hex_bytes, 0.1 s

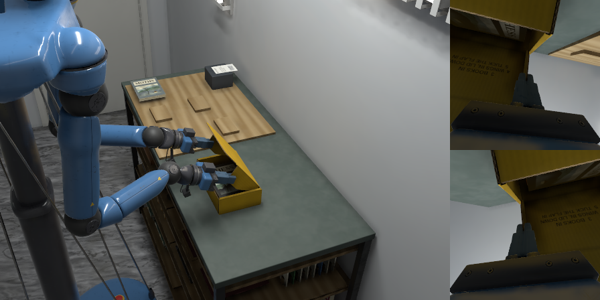R 28 1047 1267, 88 35 32, -33 -1 94, 2. L -49 1046 1469, 86 36 35, -38 2 92, 2. Base. Camera 1189, 0 59 81, 100 -1 0

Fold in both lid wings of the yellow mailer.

8548007F07F27677DBFFB8558037F280375C81BFF5800800800
